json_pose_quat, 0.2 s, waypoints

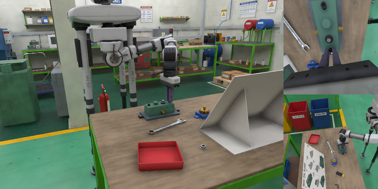R 594 208 75, 0 1 -100, -100 -10 0, 12. Base. Camera 1435 -237 414, -90 31 -31, 34 94 -3
{"arm": {"position": [0.594, 0.208, 0.075], "rotation": [0.003, -0.741, 0.672, 0.003], "gripper": 0.012}, "base": [0.000, 0.000, 0.000]}

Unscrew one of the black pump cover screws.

{"arm": {"rotation": [0.003, -0.888, 0.461, -0.001], "gripper": 0.000}}
